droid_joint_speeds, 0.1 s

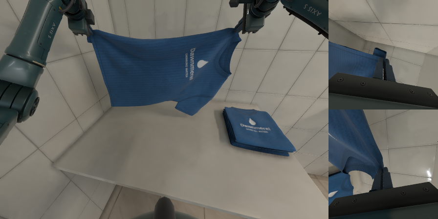R joints 116 35 -87 57 -111 61 -64, 724 -314 1332, 88 -7 -47, 47 2 88, 3. L joints 93 24 -38 62 -155 84 -70, 709 315 1325, 85 23 -48, 49 1 87, 4. Torso joints 404. Base. Head 0 36. Camera 117 0 1347, 81 0 -59, 0 -100 0

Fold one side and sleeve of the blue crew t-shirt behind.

[0.01, 0.07, -0.02, 0.15, -0.05, 0.05, 0.12, 0.99, -0.05, 0.03, 0.02, 0.09, 0.03, 0.04, 0.04, 0.99, 0.000, 0.000, 0.000, 0.00, 0.00, 0.00]
